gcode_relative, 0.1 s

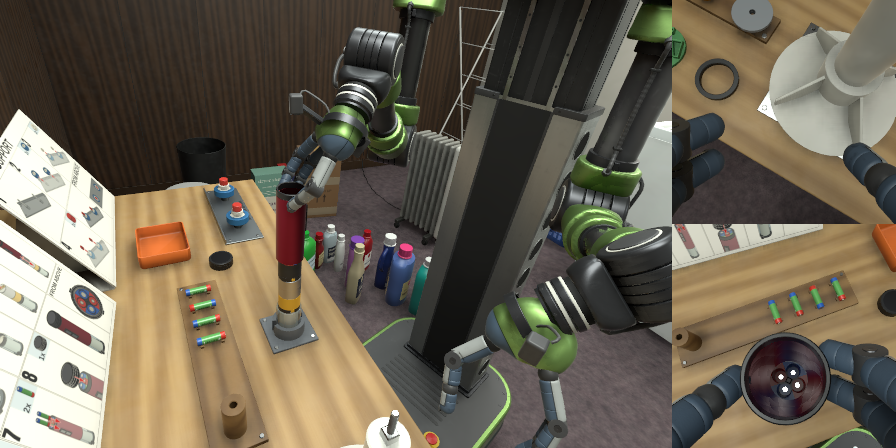R 506 -79 301, 45 -30 -84, -53 -85 2, 40, tips 0 -28 145, 12 28 147, -12 29 147. L 511 290 170, 52 8 -85, 16 -99 0, 69, tips 0 44 146, 12 -43 147, -12 -43 147. Base. Camera 826 335 573, -61 -60 -52, -74 67 8

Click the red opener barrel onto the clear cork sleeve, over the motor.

T1 G91 G1 X-0.6 Y-0.2 Z-10.8 A0.0 B0.0 C0.0 S25.1
T1 M100 (thumb) 0.0 1.9 -0.9
T1 M100 (index) 0.0 -2.4 -2.0
T1 M100 (middle) 0.0 -2.3 -1.9
T2 G91 G1 X0.0 Y0.0 Z0.0 A0.0 B0.0 C0.0 S70.0
